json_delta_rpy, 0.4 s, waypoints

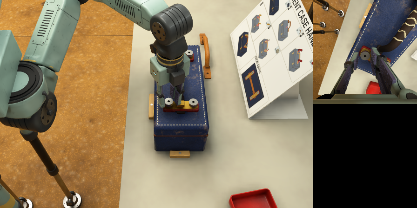R 591 20 972, 0 0 -100, 92 39 0, 30. Base. Camera 521 -524 1639, 4 62 -78, 100 -8 -1

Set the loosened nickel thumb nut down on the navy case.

{"arm": {"position": {"x": -0.2, "y": -0.1, "z": 0.2}, "rotation": {"roll": -0.1, "pitch": -0.1, "yaw": -33.9}}}
